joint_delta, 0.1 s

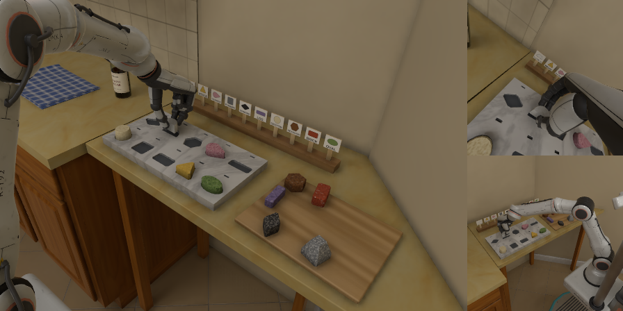R joints -28 25 90 -42 41 41, 702 287 63, 0 0 -100, 100 -5 0, 21, tips 22 45 176, 33 88 177, 9 87 178, -14 61 80, -31 59 72. Torso joints 484. Base. Camera 56 -392 604, 67 46 -58, 59 -81 4

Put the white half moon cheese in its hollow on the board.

R502498502502499498485t500510497i500497499m499493497r500500500l501499501 B500500500
